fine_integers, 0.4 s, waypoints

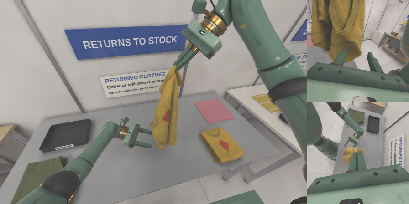R 441 -176 653, 5 61 -79, 88 34 32, 2. L 393 -68 300, -41 -91 -9, -91 41 1, 60. Base. Head -12 42. Camera 98 -18 820, 73 -16 -67, -21 -98 0
44112,-17558,65290,-14214,-23196,-8321,241,39327,-6814,29988,9477,-14501,8569,5963,0,0,0,-2110,7345

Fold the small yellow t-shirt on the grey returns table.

44100,-17567,65311,-14200,-23201,-8326,20,38046,-8867,29803,9471,-14504,8569,5963,0,6,0,-2108,7340
